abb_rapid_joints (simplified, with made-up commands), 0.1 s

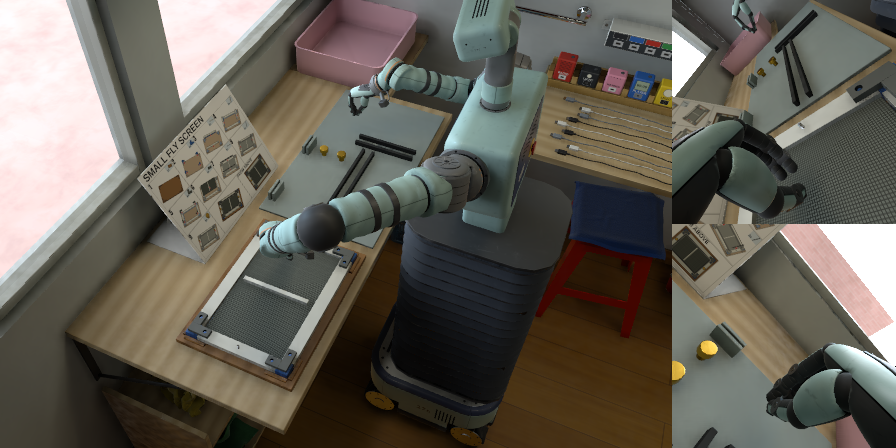R joints 17 40 -15 125 51 -99 68, 458 -249 128, 10 0 -99, 99 0 10, 0, tips 13 37 104, 18 44 105, 4 41 105. L joints 89 79 -125 105 -22 22 78, 409 292 75, 1 -2 -100, -35 94 -2, 13, tips 13 -27 103, 18 -52 104, 3 -55 105. Torso joints 289. Base. Camera -138 1202 1384, 28 -60 -75, -91 -42 0
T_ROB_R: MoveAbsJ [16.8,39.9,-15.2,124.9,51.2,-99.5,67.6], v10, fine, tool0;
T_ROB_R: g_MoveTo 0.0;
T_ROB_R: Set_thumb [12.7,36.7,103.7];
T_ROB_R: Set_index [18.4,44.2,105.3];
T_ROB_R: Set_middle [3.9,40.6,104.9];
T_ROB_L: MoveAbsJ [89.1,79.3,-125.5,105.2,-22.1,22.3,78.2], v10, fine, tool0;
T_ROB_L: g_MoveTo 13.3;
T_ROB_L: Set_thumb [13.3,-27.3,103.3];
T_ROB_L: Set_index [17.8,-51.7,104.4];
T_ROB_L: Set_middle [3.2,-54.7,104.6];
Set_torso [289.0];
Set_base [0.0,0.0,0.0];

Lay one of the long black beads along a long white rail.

T_ROB_R: MoveAbsJ [16.8,40.0,-15.2,124.9,51.3,-99.4,67.5], v10, fine, tool0;
T_ROB_R: Set_thumb [12.4,38.6,102.6];
T_ROB_R: Set_index [18.0,42.0,104.2];
T_ROB_R: Set_middle [3.2,40.5,104.3];
T_ROB_L: MoveAbsJ [93.9,75.1,-130.1,112.4,-15.4,4.9,91.9], v300, fine, tool0;
T_ROB_L: g_MoveTo 19.6;
T_ROB_L: Set_thumb [12.8,-23.0,104.2];
T_ROB_L: Set_index [17.8,-55.2,105.1];
T_ROB_L: Set_middle [3.2,-55.5,105.8];
Set_base [0.0,-0.1,0.0];
